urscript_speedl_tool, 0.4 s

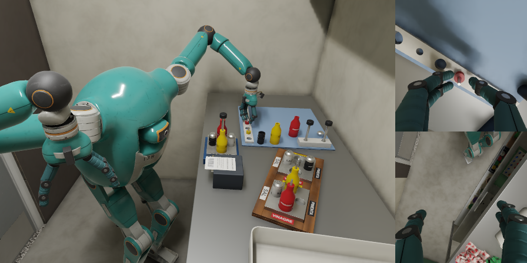R -260 422 437, 0 100 0, 89 0 46, 126, tips 0 -75 146, 12 74 147, -12 74 147. L 258 659 1189, 1 100 1, 43 0 -90, 27, tips 0 23 146, 12 -21 147, -12 -22 146. Base. Camera 707, 0 53 85, 100 0 0

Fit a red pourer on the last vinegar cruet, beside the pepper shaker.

speedl(in_tool([0.000, 0.000, 0.000, 0.00, 0.00, 0.00]), a=5) # right
rq_move(0) # right
set_thumb([0.000, 0.000, 0.000]) # right
set_index([0.000, 0.000, 0.000]) # right
set_middle([0.000, 0.000, 0.000]) # right
speedl(in_tool([0.000, 0.000, 0.026, 0.00, 0.00, 0.00]), a=5) # left
rq_move(219) # left
set_thumb([0.000, -0.011, 0.000]) # left
set_index([0.000, 0.011, 0.000]) # left
set_middle([0.000, 0.010, 0.000]) # left
set_base([0.000, 0.000, 0.000])
